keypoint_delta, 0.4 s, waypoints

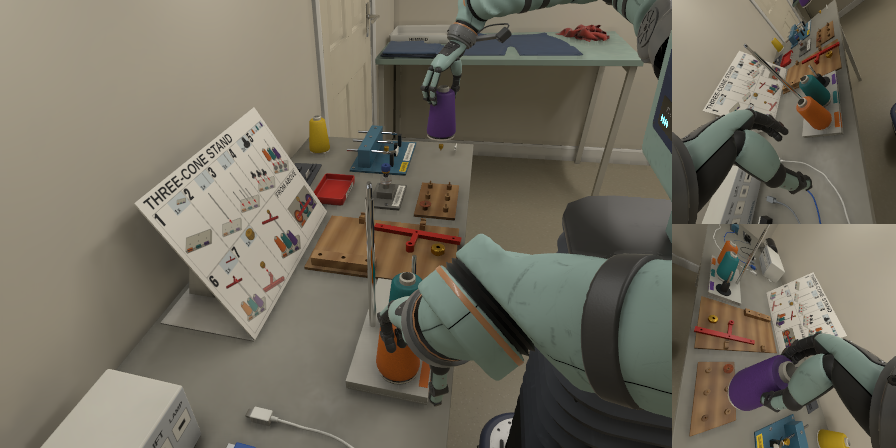R 216 330 979, 1 100 1, -88 1 -48, 44, tips 13 11 104, 20 67 105, 5 67 105. L 57 385 302, 0 100 0, 40 0 -92, 62, tips 13 -2 105, 20 -77 106, 5 -76 105. Base. Camera 587, -4 55 83, 100 7 0

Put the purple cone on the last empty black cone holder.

R459506359486501491512500505t501515498i500492499m500493499 L500500500502500496498500504t500500500i500500500m500500500 B500500500
